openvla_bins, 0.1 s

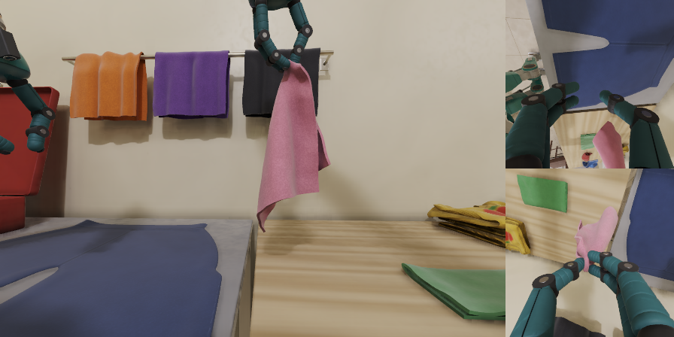R 57 -187 376, 19 96 20, -96 22 -15, 2, tips 0 -14 147, 12 5 147, -12 5 146. L -318 -35 292, 22 97 14, 5 -16 99, 29, tips 0 23 144, 12 -23 146, -12 -24 146. Base. Head 6 0. Camera 960, 0 -100 0

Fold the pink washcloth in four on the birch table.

128 129 128 129 134 129 0 128 128 128 128 128 128 128 128 128 131 128 128 128 127 122 73 128 128 128 128 128 128 128 128 128 128 128 128 128 128
